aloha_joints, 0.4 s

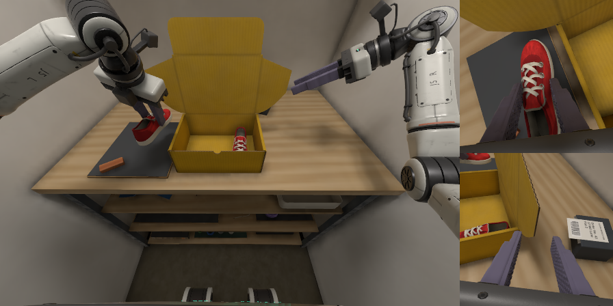R joints 67 28 -12 66 -102 97 -45, 640 -207 1061, 34 74 -58, 91 -42 0, 45. L joints 90 42 -70 103 -112 105 38, 550 240 999, 42 16 -89, -21 -94 -27, 42. Torso joints 295. Base. Camera 151 1 1265, 69 1 -72, 1 -100 0
[1.577, 0.741, -1.220, 1.803, -1.958, 1.826, 0.661, 0.32, 1.169, 0.485, -0.210, 1.149, -1.773, 1.698, -0.789, 0.35, 0.295, 0.000, 0.000, 0.000]

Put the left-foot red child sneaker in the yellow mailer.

[1.790, 0.490, -1.455, 1.671, -1.809, 1.777, 0.952, 0.25, 1.169, 0.485, -0.209, 1.150, -1.773, 1.698, -0.789, 0.35, 0.295, 0.000, 0.000, 0.000]
